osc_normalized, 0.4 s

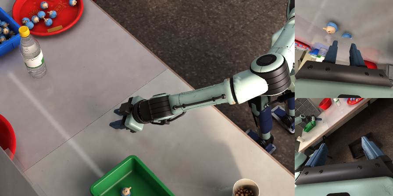R 348 -85 251, 12 90 -41, 91 -27 -32, 94. L 132 773 46, 63 27 -73, -54 83 -15, 35. Camera -554 1200 1333, 44 -35 -83, -66 -75 -3

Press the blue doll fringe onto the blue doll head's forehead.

[0.000, 0.000, 0.000, 0.000, 0.000, 0.000, -1.00, 0.013, 0.012, -0.108, -0.001, 0.000, -0.016, 0.26]
